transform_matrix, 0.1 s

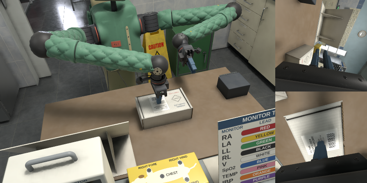R 780 1 90, 0 0 -100, -99 12 0, 0. L 715 221 162, 96 -13 -26, 26 -3 97, 14. Base. Camera 1475 -288 832, -72 20 -67, 33 94 -8
right matrix: -0.124 -0.992 -0.001 0.780 -0.992 0.124 -0.003 0.001 0.003 0.000 -1.000 0.090; gripper: 0.000
left matrix: 0.132 0.259 0.957 0.715 0.991 -0.035 -0.127 0.221 0.000 0.965 -0.261 0.162; gripper: 0.014
base: 0.000 0.000 0.000

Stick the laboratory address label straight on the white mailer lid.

right matrix: -0.122 -0.993 -0.001 0.757 -0.993 0.122 -0.002 0.003 0.002 0.001 -1.000 0.096
left matrix: 0.130 0.259 0.957 0.717 0.992 -0.035 -0.125 0.219 0.001 0.965 -0.261 0.161
base: 0.000 0.000 0.001
